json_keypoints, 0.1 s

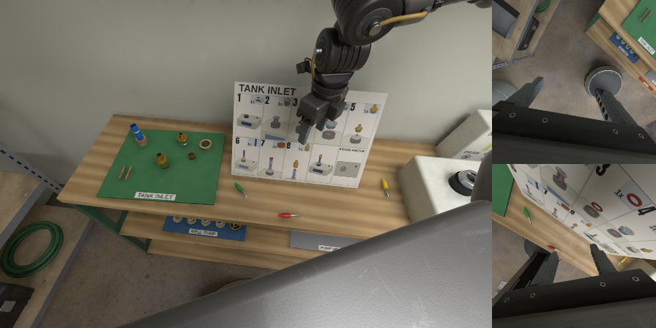R 438 -296 231, 0 0 -100, 41 -91 -1, 60. L 354 536 380, 0 0 -100, 0 -100 0, 110. Base. Camera 120 -21 642, 55 -17 -82, -30 -95 0
{"right": {"points": [438.9, -295.9, 351.1, 422.0, -258.8, 231.3, 454.6, -332.3, 230.9]}, "left": {"points": [353.7, 536.2, 499.7, 353.6, 471.0, 379.8, 353.6, 601.0, 379.7]}, "base": [0.0, 0.0, 0.000]}

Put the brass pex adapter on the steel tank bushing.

{"right": {"points": [438.4, -296.3, 351.1, 421.6, -259.1, 231.3, 454.2, -332.6, 230.9]}, "left": {"points": [353.3, 535.7, 500.1, 353.2, 470.6, 380.1, 353.3, 600.6, 380.1]}, "base": [0.0, 0.0, 0.120]}
